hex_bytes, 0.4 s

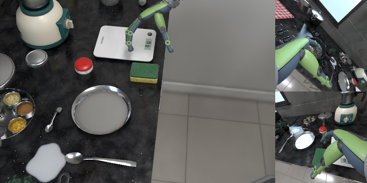R 43 736 737, -2 77 -64, -98 10 15, 117, tips 15 -25 142, 23 107 144, 6 107 144. L -11 618 110, -34 42 84, 83 -28 48, 118, tips 15 27 141, 23 -110 144, 6 -110 144. Camera 851, 0 80 60, 100 0 0

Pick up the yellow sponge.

6D58868A17AE87A7570258008008008008008008008008007F27F47CA800800800000800800800800800800800800800
